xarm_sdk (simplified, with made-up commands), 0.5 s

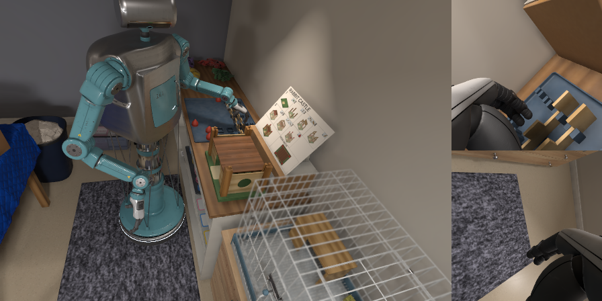R 156 -361 732, -53 -18 -83, 74 -57 -35, 96, tips 15 -12 123, 21 106 124, 4 106 125. L 377 491 889, 6 3 -100, -83 -55 -7, 55, tips 15 -12 124, 21 -81 125, 4 -82 126. Base. Camera 678 -838 1774, -20 73 -65, 91 38 15
right.set_servo_cartesian([155.6, -360.8, 732.1, -157.0, 25.9, 62.8])
right.set_gripper_position(850)
right.move_thumb(15.1, -12.0, 123.1)
right.move_index(21.2, 105.6, 124.3)
right.move_middle(4.1, 106.3, 125.3)
left.set_servo_cartesian([376.5, 490.8, 889.4, -175.9, -0.3, -56.6])
left.set_gripper_position(488)
left.move_thumb(15.2, -11.7, 124.2)
left.move_index(20.7, -81.4, 125.4)
left.move_middle(4.0, -82.2, 125.8)
base.move(0.0, 0.0, 0.0)

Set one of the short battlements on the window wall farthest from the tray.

right.move_thumb(15.0, -12.0, 123.1)
right.move_middle(4.0, 106.3, 125.3)
left.set_servo_cartesian([374.8, 502.2, 876.4, -176.2, 0.0, -53.1])
left.set_gripper_position(490)
left.move_thumb(15.3, -11.6, 124.2)
left.move_index(20.7, -81.5, 125.4)
left.move_middle(4.0, -82.9, 125.9)
